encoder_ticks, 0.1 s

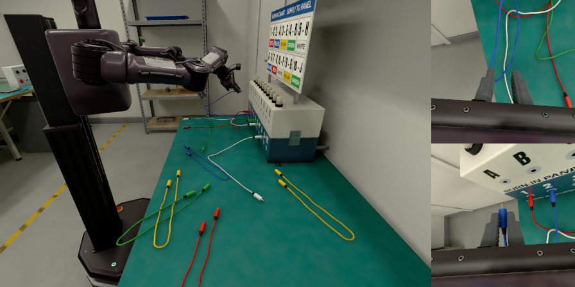R joints 78 -2 -71 58 -50 -43 152, 694 146 182, 69 24 -68, -27 -79 -55, 11. L joints 90 78 -93 116 -52 -1 89, 520 255 139, 45 -35 -82, -62 -79 0, 24. Torso joints 638. Base. Camera 189 -916 449, 29 84 -46, 94 -34 -2
2935,2020,1237,2712,1475,1554,3782,11,3075,2934,989,3370,1453,2032,3064,24,638,0,0,2048

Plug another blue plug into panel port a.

2928,2014,1239,2662,1518,1578,3728,0,3076,2934,989,3370,1452,2033,3064,24,637,0,0,2048
